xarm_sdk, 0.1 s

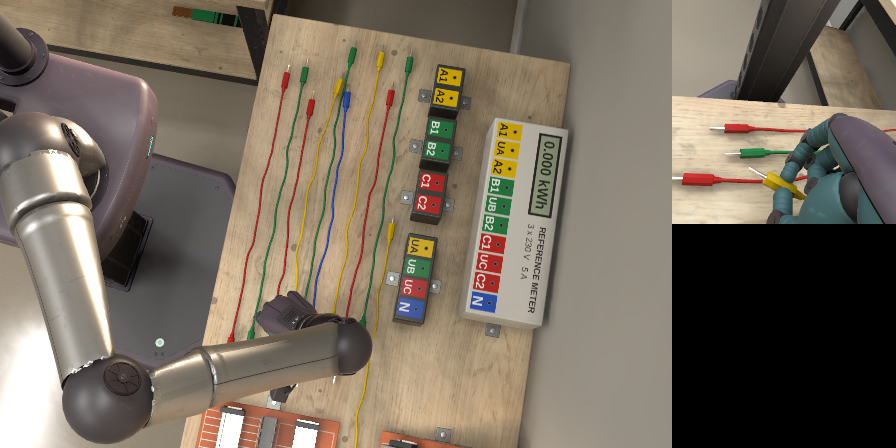R 406 -121 52, -1 -21 -98, -90 44 -9, 0, tips 18 37 106, 19 57 109, 6 45 62, -10 42 56, -22 42 51. Base. Camera 540 -175 1435, -7 19 -98, 96 28 -2
arm.set_servo_cartesian([406.2, -121.4, 51.5, -175.0, -11.0, -116.9])
arm.set_gripper_position(0)
arm.move_thumb(17.9, 37.2, 106.0)
arm.move_index(18.7, 56.6, 108.5)
arm.move_middle(6.4, 44.9, 62.2)
arm.move_ring(-10.3, 42.1, 56.1)
arm.move_little(-22.0, 41.9, 50.9)
base.move(0.0, 0.0, 0.0)

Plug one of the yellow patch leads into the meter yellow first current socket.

arm.set_servo_cartesian([425.6, -95.6, 92.0, -157.4, -6.6, -114.3])
arm.set_gripper_position(1)
arm.move_thumb(21.5, 62.9, 86.4)
arm.move_index(24.6, 30.2, 87.1)
arm.move_middle(6.5, 44.9, 62.1)
arm.move_ring(-10.5, 42.3, 55.9)
arm.move_little(-21.6, 41.9, 50.7)
base.move(-0.1, 0.0, 0.0)
